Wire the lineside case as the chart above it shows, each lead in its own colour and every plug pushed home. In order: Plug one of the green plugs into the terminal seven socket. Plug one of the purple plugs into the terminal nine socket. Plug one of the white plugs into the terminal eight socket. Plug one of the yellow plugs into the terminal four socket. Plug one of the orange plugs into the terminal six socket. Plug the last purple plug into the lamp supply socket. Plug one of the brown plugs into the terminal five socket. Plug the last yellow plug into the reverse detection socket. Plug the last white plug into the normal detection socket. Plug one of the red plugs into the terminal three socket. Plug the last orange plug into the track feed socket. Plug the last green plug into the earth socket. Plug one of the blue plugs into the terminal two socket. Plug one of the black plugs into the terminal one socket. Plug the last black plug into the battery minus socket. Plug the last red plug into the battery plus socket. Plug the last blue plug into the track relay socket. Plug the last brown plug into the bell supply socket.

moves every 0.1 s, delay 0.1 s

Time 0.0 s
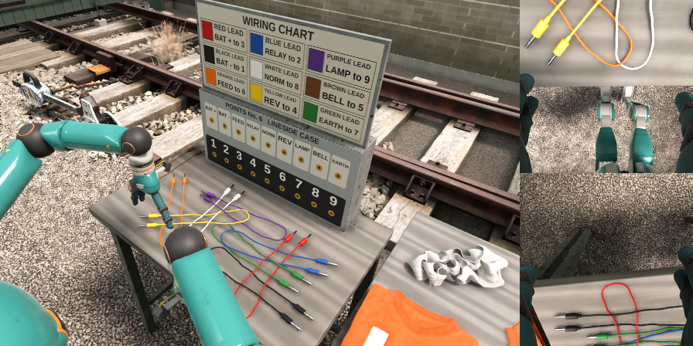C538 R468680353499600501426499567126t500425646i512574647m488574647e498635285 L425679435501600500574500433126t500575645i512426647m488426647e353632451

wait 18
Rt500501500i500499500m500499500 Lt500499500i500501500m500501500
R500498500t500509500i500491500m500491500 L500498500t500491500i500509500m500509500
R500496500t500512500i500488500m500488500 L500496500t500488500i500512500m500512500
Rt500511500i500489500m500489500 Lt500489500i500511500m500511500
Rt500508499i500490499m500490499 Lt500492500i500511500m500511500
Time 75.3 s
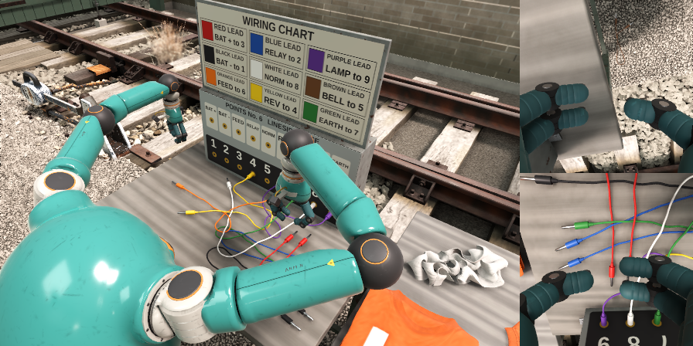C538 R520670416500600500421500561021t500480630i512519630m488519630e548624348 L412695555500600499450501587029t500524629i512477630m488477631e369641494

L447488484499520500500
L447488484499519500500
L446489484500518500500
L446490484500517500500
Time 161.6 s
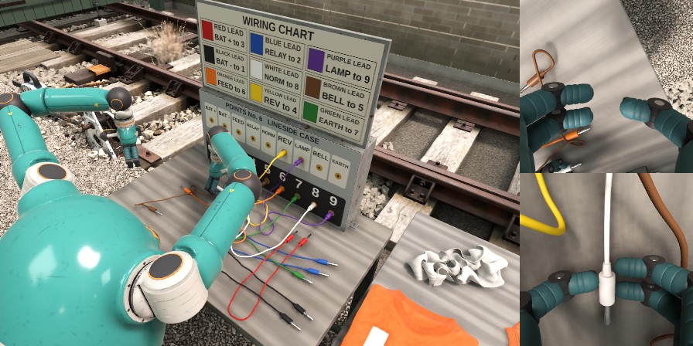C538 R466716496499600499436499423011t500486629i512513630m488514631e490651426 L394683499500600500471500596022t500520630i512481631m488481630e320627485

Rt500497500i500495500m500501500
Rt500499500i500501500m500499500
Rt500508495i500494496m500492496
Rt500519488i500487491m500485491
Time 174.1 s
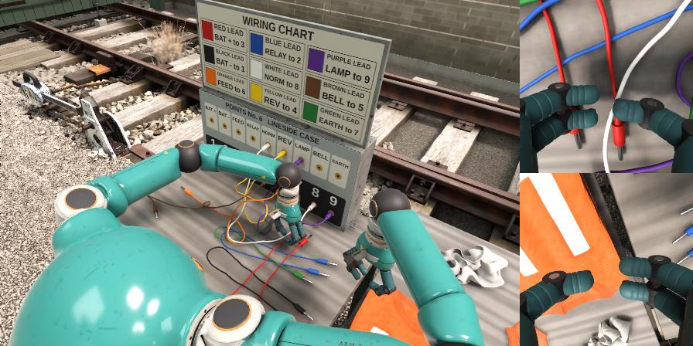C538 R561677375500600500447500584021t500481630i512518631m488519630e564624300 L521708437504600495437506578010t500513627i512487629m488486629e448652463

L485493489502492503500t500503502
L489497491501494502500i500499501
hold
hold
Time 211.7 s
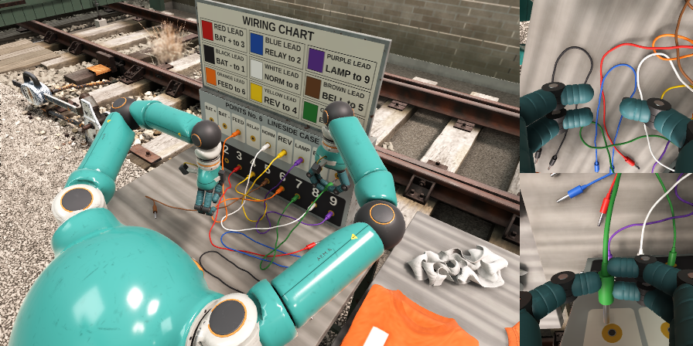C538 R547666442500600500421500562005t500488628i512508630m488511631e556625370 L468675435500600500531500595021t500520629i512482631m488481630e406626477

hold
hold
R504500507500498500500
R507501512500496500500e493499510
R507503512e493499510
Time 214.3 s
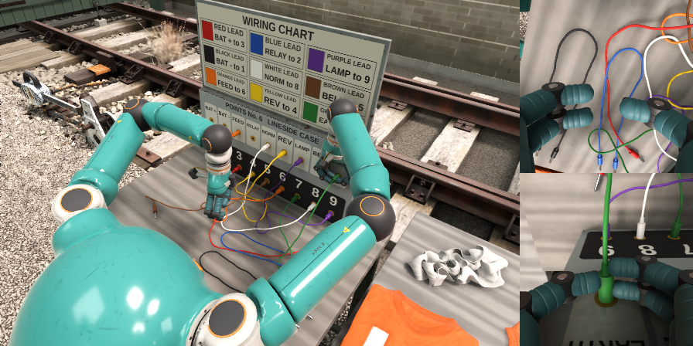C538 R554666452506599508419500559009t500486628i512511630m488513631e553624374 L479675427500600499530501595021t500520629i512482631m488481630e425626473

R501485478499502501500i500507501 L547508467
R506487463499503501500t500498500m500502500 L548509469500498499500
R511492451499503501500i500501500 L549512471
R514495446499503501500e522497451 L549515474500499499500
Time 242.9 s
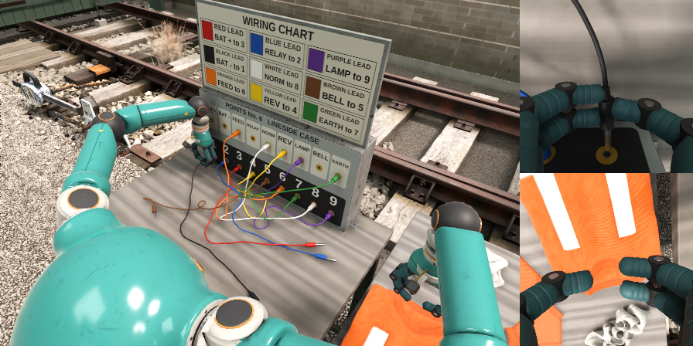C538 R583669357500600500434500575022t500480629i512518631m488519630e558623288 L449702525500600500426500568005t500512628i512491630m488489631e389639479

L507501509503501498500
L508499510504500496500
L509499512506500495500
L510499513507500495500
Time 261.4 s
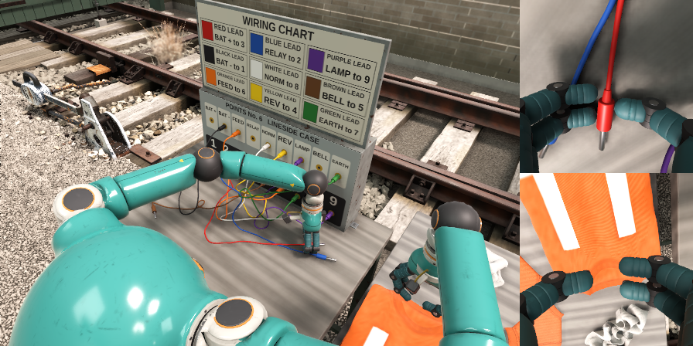C538 R583669357500600500434500575022t500480629i512518631m488519630e558623288 L538714433501600490494510599013t500515629i512485631m488485631e464648447

Lt500503501i500506500m500500499
Li500506499m500499499
Lt500496498i500504497m500505497
Lt500486492i500510493m500514493
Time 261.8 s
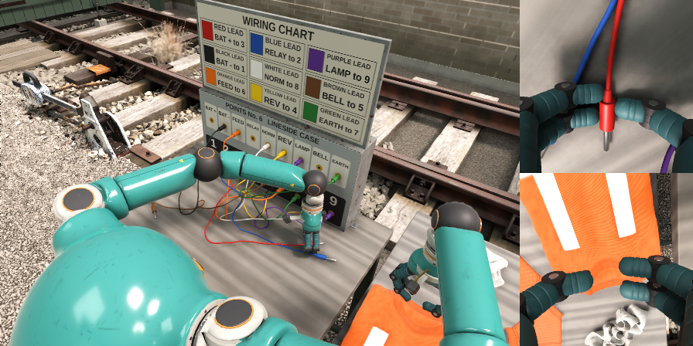C538 R583669357500600500434500575022t500480629i512518631m488519630e558623288 L538714433501600490494510599010t500516629i512491631m488487631e464648447

Lt500478485i500516488m500520488
Lt500477483i500518487m500521487
L500498500m500521487
L499495499t500478484i500519488
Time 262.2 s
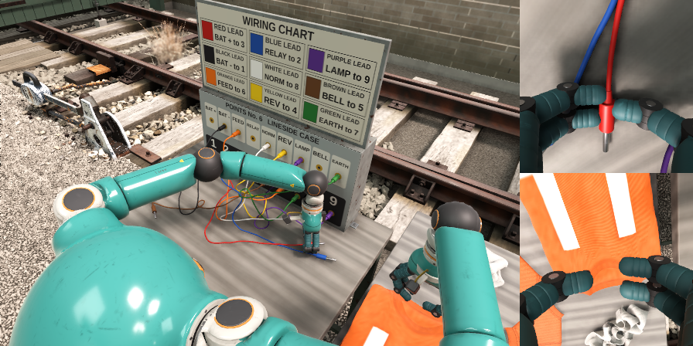C538 R583669357500600500434500575022t500480629i512518631m488519630e558623288 L538714433501600490494510599005t500513627i512492629m488489630e464648447

L492488495500498500500m500522486
L483482490501496500500t500477483
L471474488501494500500
L460468490501491500500i500520486m500523485
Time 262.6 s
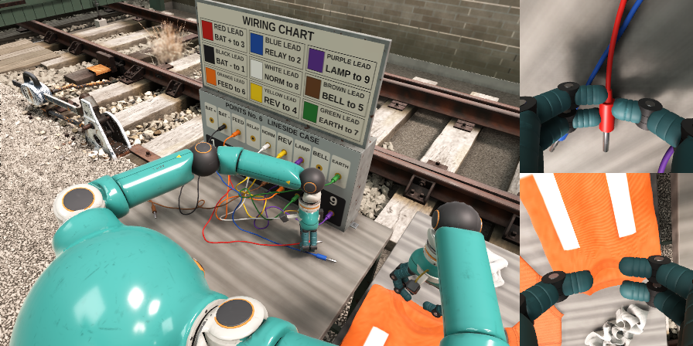C538 R583669357500600500434500575022t500480629i512518631m488519630e558623288 L533708430501600491490509599004t500512628i512493630m488489631e458642454

L454466496500490501500
L451468502500491501500
L450471509501491501500
L451473514501491501500e456478522
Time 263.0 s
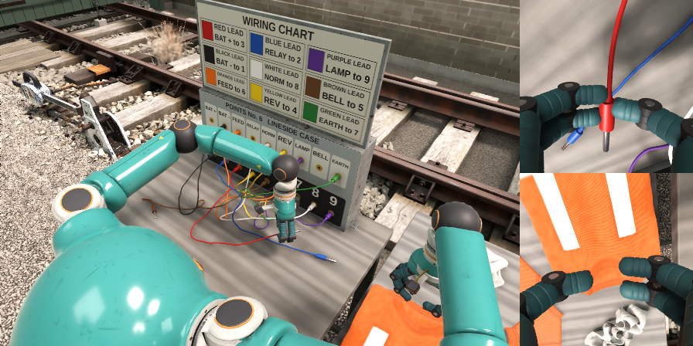C538 R583669357500600500434500575022t500480629i512518631m488519630e558623288 L515696429503600493478508597004t500513628i512493630m488490631e445634464

L451474518500492502500e454480519
L451476521500492502500e451482516
L452478525500492501500
L453479528500492501500
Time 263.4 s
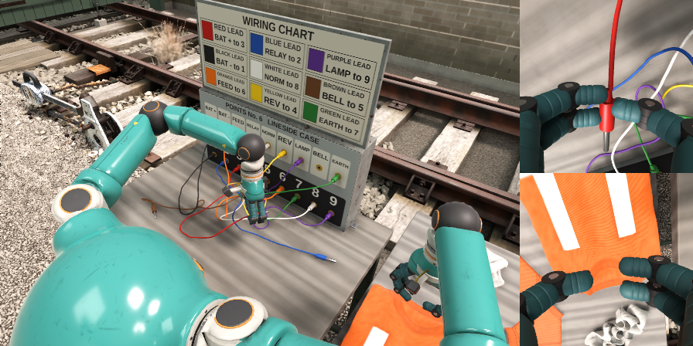C538 R583669357500600500434500575022t500480629i512518631m488519630e558623288 L493684436503600494466506594004t500513628i512493630m488490631e424625473

L455480530500492501500
L457481532501493501500
L458483534501493501500
L459484536501492502500
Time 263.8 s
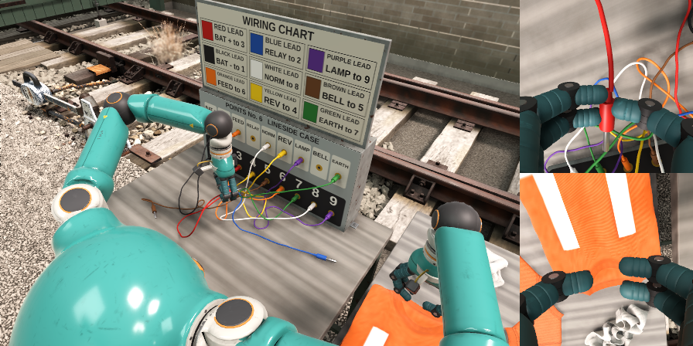C538 R583669357500600500434500575022t500480629i512518631m488519630e558623288 L473675450503600496455505589004t500513628i512493630m488490631e400621476

L461485539501492502500
L464486542501492501500
L467488544501492501500
L469489546501492501500
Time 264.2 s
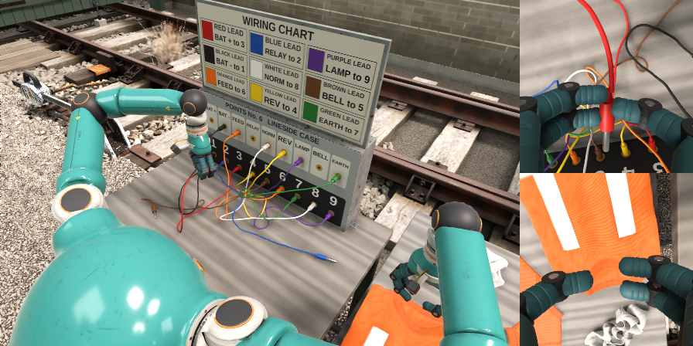C538 R583669357500600500434500575022t500480629i512518631m488519630e558623288 L455668467503600497444504583004t500513628i512493630m488490631e380621474

L473490549501492501500e480499493
L478492552501492501500
L485494555501491501500
L492496556501490501500
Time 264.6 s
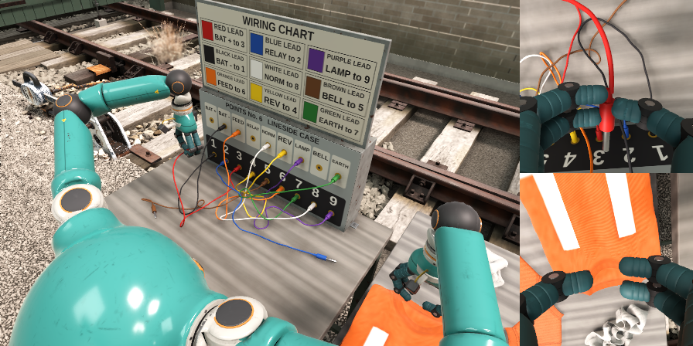C538 R583669357500600500434500575022t500480629i512518631m488519630e558623288 L442664492502600498433503574004t500513628i512493630m488490631e372622471

L502499556502490501500
L510502554502491502500
L515504543502494501500
L515504529502496501500
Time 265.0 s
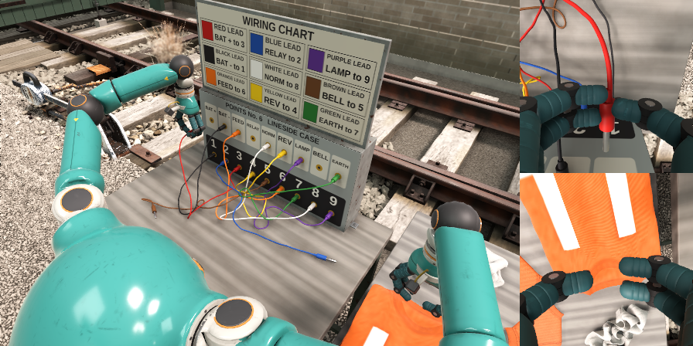C538 R583669357500600500434500575022t500480629i512518631m488519630e558623288 L443663516500600499423501564004t500513628i512493630m488490631e385623475

L509502514
hold
L501499500
hold
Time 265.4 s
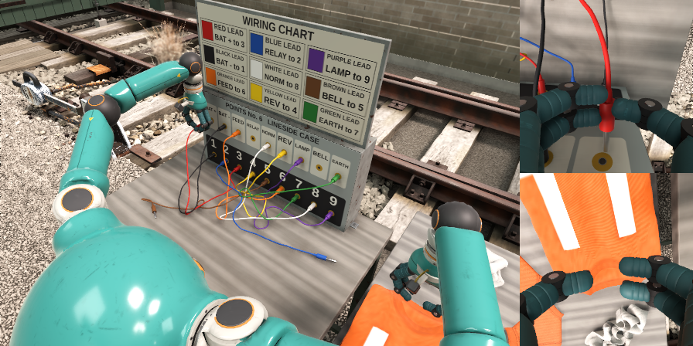C538 R583669358500600500434500575022t500480629i512518631m488519630e558623288 L446664521500600500421500562004t500513628i512493630m488490631e389624476

L502500501
L505500505500501500500
L508499508500502500500
L508500509
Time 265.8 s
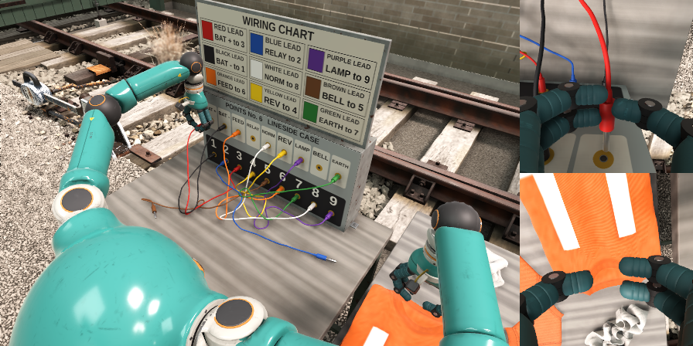C538 R583669357500600500434500575022t500480629i512518631m488519630e558623288 L448664523500600500422500563004t500513628i512493630m488490631e393624477

L507502509
L508501509502500499500
L509499510504500497500
L509499511506500495500t500476481
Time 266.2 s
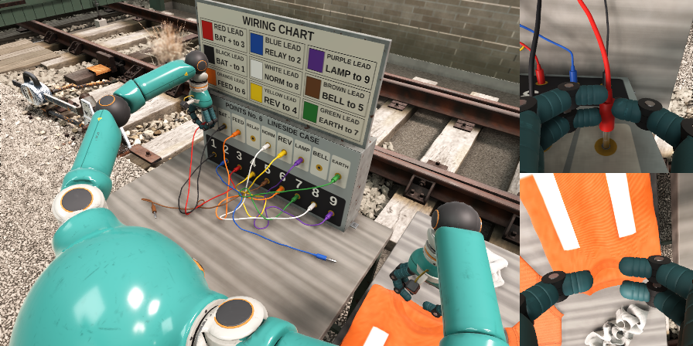C538 R583669357500600500434500575022t500480629i512518631m488519630e558623288 L451665526500600501422500563004t500513629i512493630m488490631e397624477

L510499513507500495500
L510499513
L512499513503500498500
L509500510
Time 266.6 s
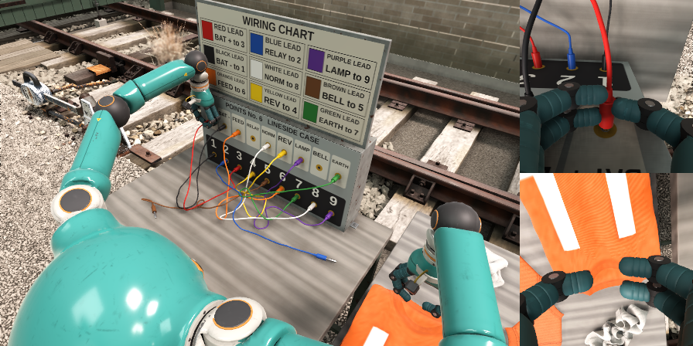C538 R582669357500600500433500575022t500480629i512518631m488519630e558623288 L454664531505600508422499563004t500513629i512493630m488490632e399625477

hold
L504500504
L502500501
L500500499499500499500
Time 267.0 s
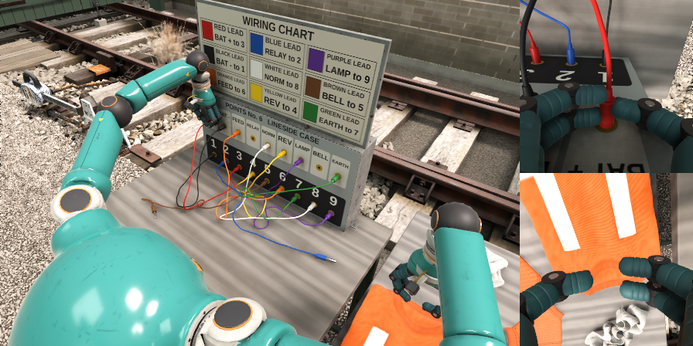C538 R582669357500600500433500575022t500480629i512518631m488519630e558623288 L454664531505599509422499563004t500513629i512493630m488490632e398625477

L499500498499500500500
hold
L500500498
hold
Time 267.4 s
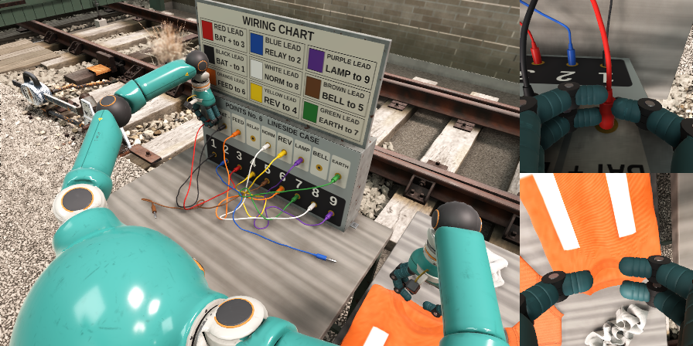C538 R583669358500600500434500575022t500480629i512518631m488519630e558623288 L454664531506599508422499563004t500513629i512493630m488490632e397625477

hold
L500499498499500500500t500478483i500518488m500521485
Lt500488492i500507495m500510493
Lt500502499i500493500m500497498
L499499498t500507500i500489501m500492499
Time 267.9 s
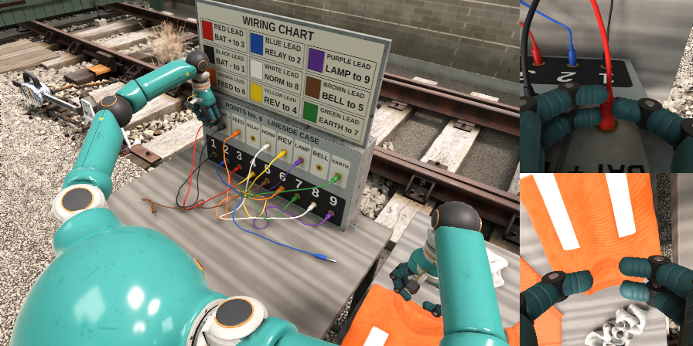C538 R583669358500600500434500575022t500480629i512518631m488519630e558623288 L454664531505600507422500563004t500513629i512493630m488490632e397625477

Lt500507500i500488501m500491499
Lt500507501i500492501
Lt500502500i500497500m500497500
hold
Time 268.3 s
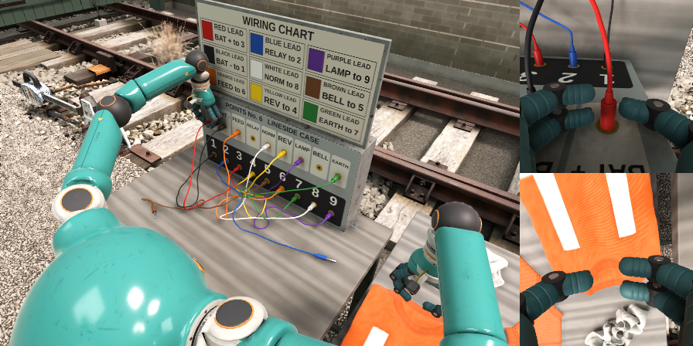C538 R583669357500600500434500575022t500480629i512518631m488519630e558623288 L454664530506600507422500563021t500520629i512482630m488482630e397625477

L499498500t500499500m500501500
L499495499e500494497
L497488495500502500500
L494479488500504500500
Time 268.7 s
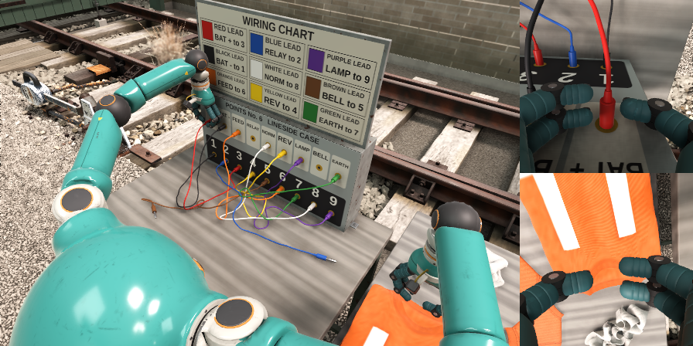C538 R583669358500600500434500575022t500480629i512518631m488519630e558623288 L453662530506600508422500563022t500520629i512481630m488481630e396622476

L490477479500507500500
L488482468499509500500
L490489458499511501500
L496495449499512501500
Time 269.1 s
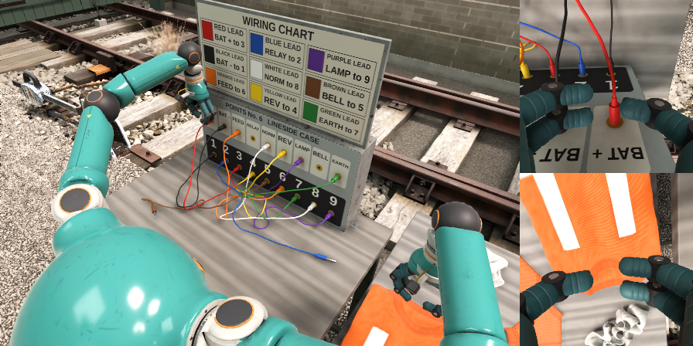C538 R583669357500600500434500575022t500480629i512518631m488519630e558623288 L449654518506600507430499572022t500520629i512481630m488482630e385619474

L502499443498511501500
L507500440498511501500
L512501441498512500500
L515501445498512500500
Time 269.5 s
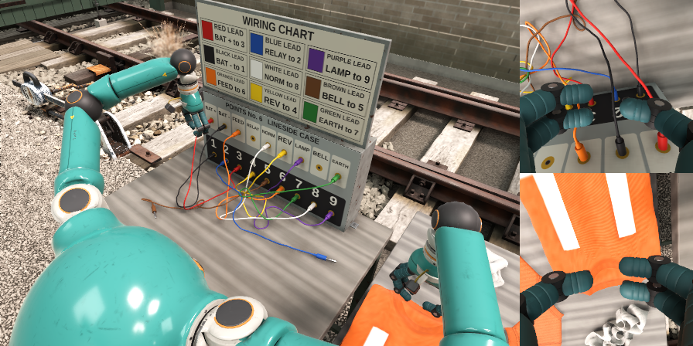C538 R583669357500600500434500575022t500480629i512518631m488519630e558623288 L450653497506600505442499582022t500520629i512481630m488482630e379618472

L518503448499511501500e509494500
L521506449499511501500e515493501
L523510449498512501500
L525512449498512500500
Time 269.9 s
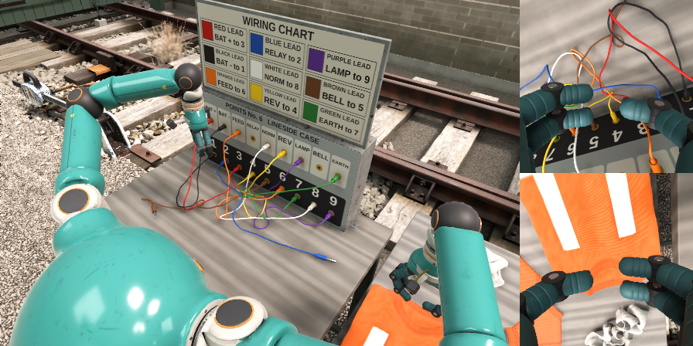C538 R583669357500600500434500575022t500480629i512518631m488519630e558623288 L457655473506600504458499591022t500520629i512481630m488482630e382616472

L527515451499511500500
L529517453499511501500
L533517457499512501500
L536517462499512500500e548500497
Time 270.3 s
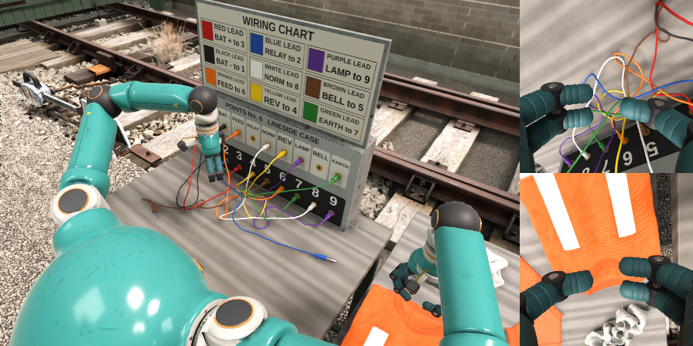C538 R583669357500600500434500575022t500480629i512518631m488519630e558623288 L469661451505600502474500597022t500520629i512481630m488482630e397616474

L538518466499511500500e548501494
L540519468499511500500
L542521470500512501500
L544522470500512500500
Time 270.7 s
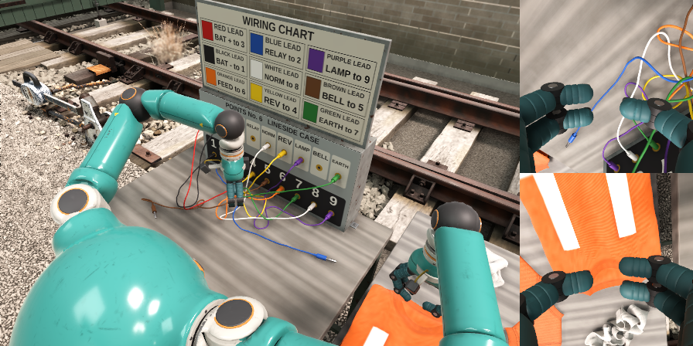C538 R583670357500600499434500575022t500480629i512518631m488519630e558623288 L486669435504600500492500600022t500520629i512481630m488482630e419617472

L543523471500511500500
L542523473500511500500
L542524476500511500500
L543525479500512500500
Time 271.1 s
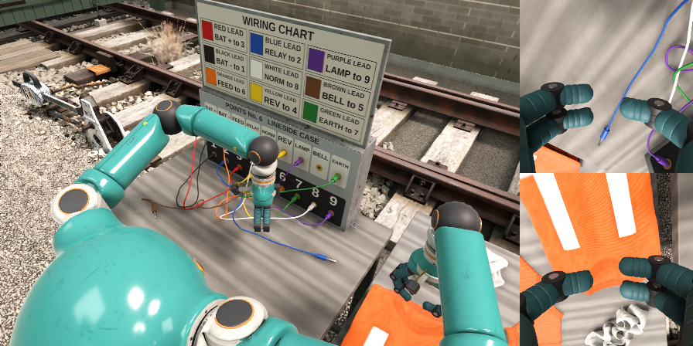C538 R583669357500600500434500575022t500480629i512518631m488519630e558623288 L508681421502600499512500599022t500520629i512481630m488482630e447624461

L545525487500512500500
L550525495500511500500
L550526504500511500500
L546528511500511500500
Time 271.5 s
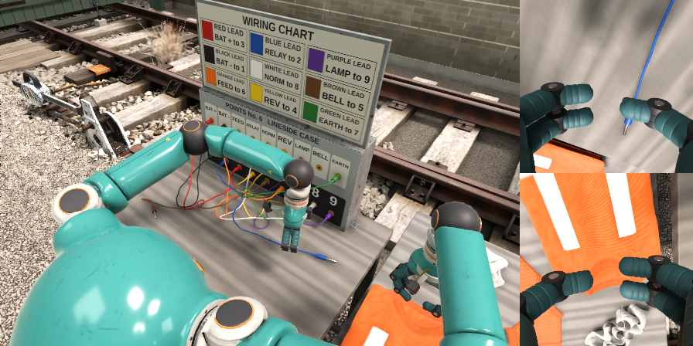C538 R583669357500600500434500575022t500480629i512518631m488519630e558623288 L526690416500600499527501596022t500520629i512481630m488482630e459631451

L539526515500510499500
L528520516500508499500
L517513513501505499500
L507505506501502499500
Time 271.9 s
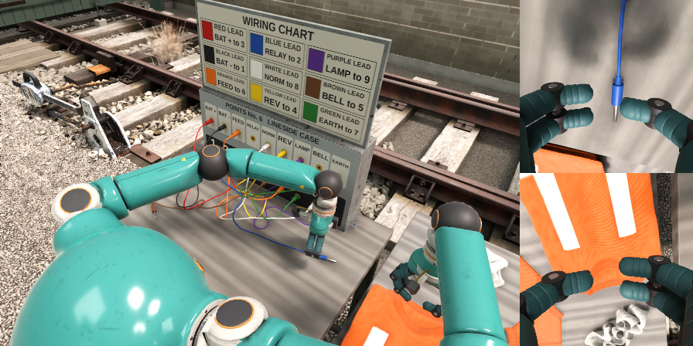C538 R583669357500600500433500575022t500480629i512518631m488519630e558623288 L543702422499600499542502591022t500520629i512481630m488482630e471641436

hold
hold
L501509502500498500500
L502518503500496500500
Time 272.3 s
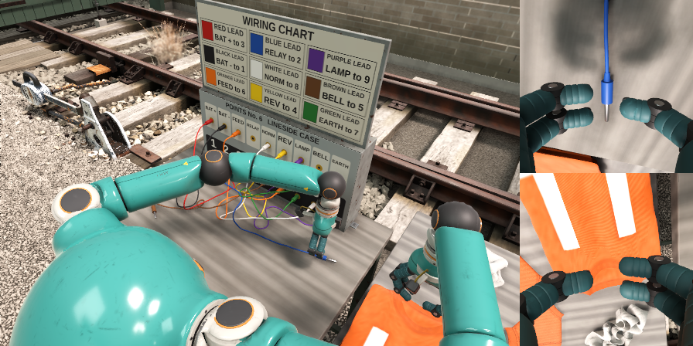C538 R583669357500600500433500575022t500480629i512518631m488519630e558623288 L544703422500600499543501590022t500520629i512481630m488482630e471642435

L502521502
L501520502500498500500
L500517501
L500513500t500496500i500504500m500504500
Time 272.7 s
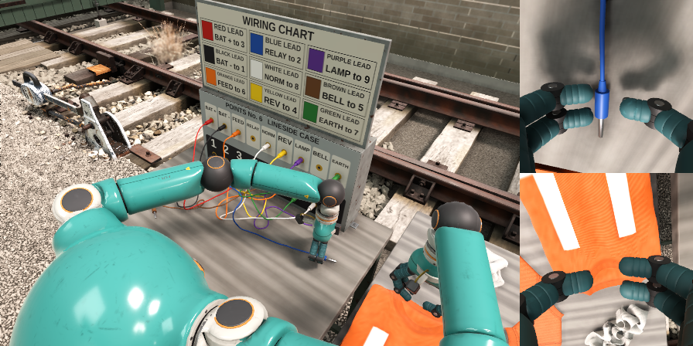C538 R583669357500600500434500575022t500480629i512518631m488519630e558623288 L545711423500600499539501592022t500520629i512481630m488482630e472646434

Lt500495500i500505500
L500502500m500505500
Lt500497500i500505500m500504500
Lt500497500i500505500m500504500
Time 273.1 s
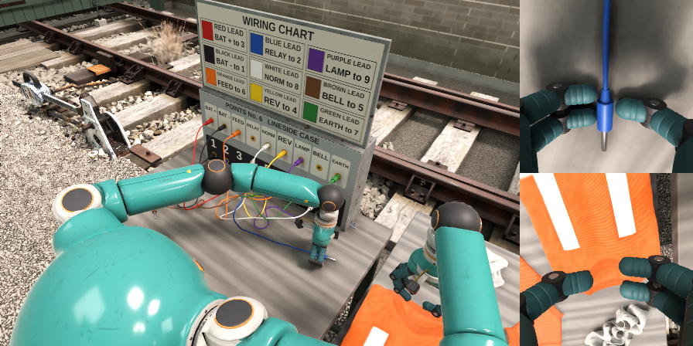C538 R583669357500600500434500575022t500480629i512518631m488519630e558623288 L545715423500600499539501592014t500516629i512485630m488485630e472648434

Lm500504500
Lt500502500i500505500m500499500
Lt500497498i500503498m500503498
Lt500487492i500510494m500511494
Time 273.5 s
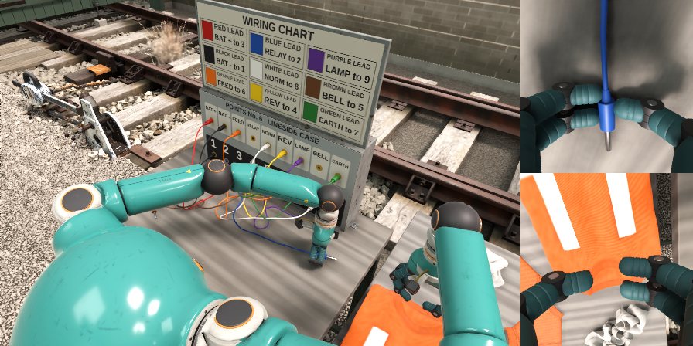C538 R583669357500600500434500575022t500480629i512518631m488519630e558623288 L545714423500600499539501592009t500515629i512489630m488488630e472648434

Lt500478484i500515489m500518489
Lt500477483i500519488m500520488
L500498500
L499494500
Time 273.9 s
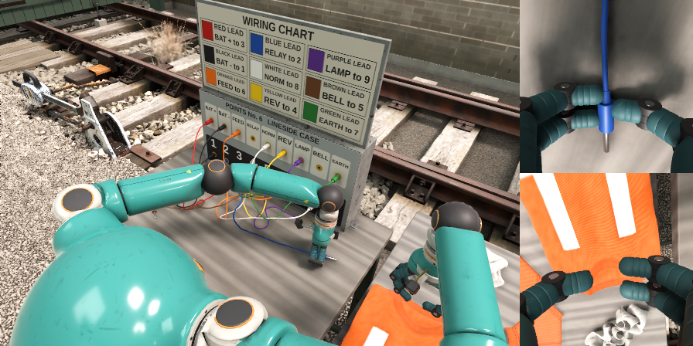C538 R583669357500600500434500575022t500480629i512518631m488519630e558623288 L545715423500600499539501592005t500512627i512491629m488489629e472648434

L492488496500497500500t500478484i500519488m500521488
L484482491500495500500
L473473489500491500500
L463466490500486500500t500478483i500520487m500522486
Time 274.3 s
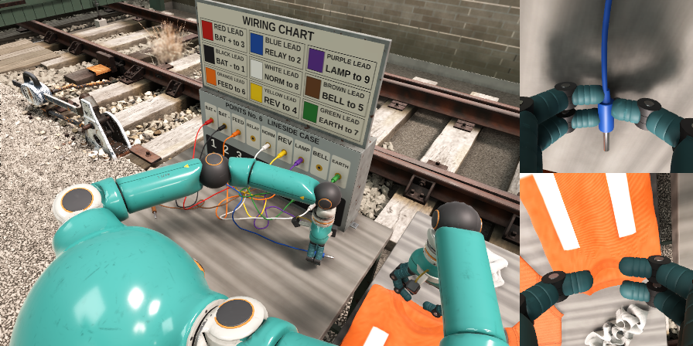C538 R583669357500600500433500575022t500480629i512518631m488519630e558623288 L542710421500600499535501594005t500512628i512491630m488489630e469645439

L457464495500485500500
L455464500499485501500
L456467506499485501500
L456468511500484501500
